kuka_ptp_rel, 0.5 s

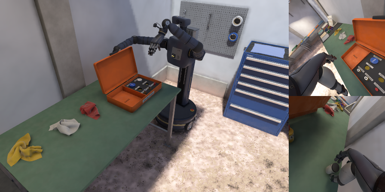R joints 91 62 -93 78 83 -51 13, 647 -417 860, 0 0 -100, 99 10 0, 45, tips 15 17 125, 24 77 125, 7 77 125, -10 40 66, -21 39 60. L joints 123 24 -79 68 83 -98 44, 597 129 1217, 0 0 -100, -100 0 0, 96, tips 15 12 123, 21 -106 124, 4 -106 125, -13 -107 122, -28 -104 102. Torso joints 567. Base. Camera 1666 1096 1803, -57 -58 -58, -71 70 1

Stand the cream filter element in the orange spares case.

R: PTP_REL {A1 -0.69, A2 -0.15, A3 -0.06, A4 -0.09, A5 -0.31, A6 0.72, A7 0.21}
R: GRIP(45.4)
